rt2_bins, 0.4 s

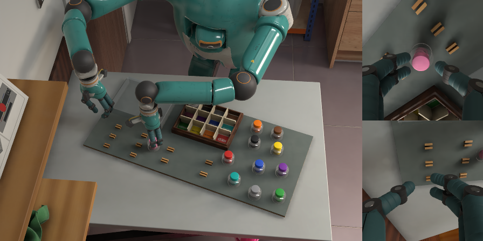R 596 -179 145, -1 8 -100, -5 100 8, 21, tips 0 -20 145, 12 19 146, -12 18 146. L 567 1 66, 0 1 -100, -66 -75 -1, 35, tips 0 27 145, 12 -25 146, -12 -25 147. Base. Camera 1479 630 1577, -53 -30 -79, -45 89 -3

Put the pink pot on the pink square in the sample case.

0 128 128 128 128 128 128 211 128 128 128 128 128 128 128 128 128 129 129 121 128 128 128 209 128 124 128 128 132 128 128 133 128 128 128 128
